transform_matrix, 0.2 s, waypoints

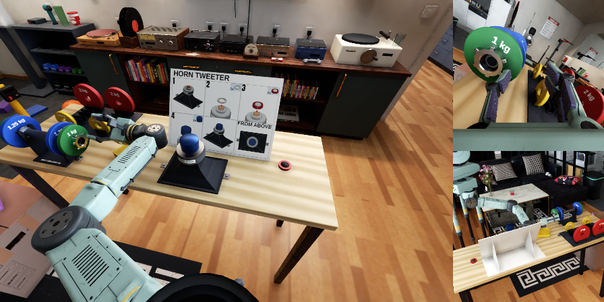R 925 268 917, 50 87 0, 76 -44 48, 66. Base. Camera 235 -24 1350, 69 -21 -70, -30 -96 0
matrix: -0.417 0.759 0.500 0.925 0.242 -0.438 0.866 0.268 0.876 0.482 -0.001 0.917; gripper: 0.066
base: 0.000 0.000 0.000

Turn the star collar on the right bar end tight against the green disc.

matrix: -0.682 0.534 0.500 0.908 0.393 -0.309 0.866 0.278 0.617 0.787 0.001 0.913
